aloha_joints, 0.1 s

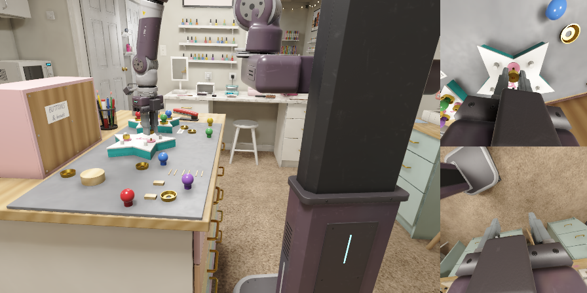R joints 13 22 34 113 0 11 -90, 349 -257 178, 0 0 -100, 98 -22 0, 63. L joints 61 41 40 86 0 14 165, 235 507 86, 0 0 -100, -73 68 0, 23. Torso joints 869. Base. Camera -646 351 348, 93 -10 -35, -10 -100 2
[1.072, 0.707, 0.698, 1.500, 0.006, 0.238, 2.885, 0.24, 0.235, 0.378, 0.594, 1.974, -0.009, 0.195, -1.576, 0.67, 0.869, 0.000, 0.000, 0.000]

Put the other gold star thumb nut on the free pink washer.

[1.072, 0.708, 0.698, 1.499, 0.010, 0.238, 2.880, 0.14, 0.235, 0.380, 0.593, 1.972, -0.008, 0.196, -1.577, 0.67, 0.869, 0.000, 0.000, 0.000]
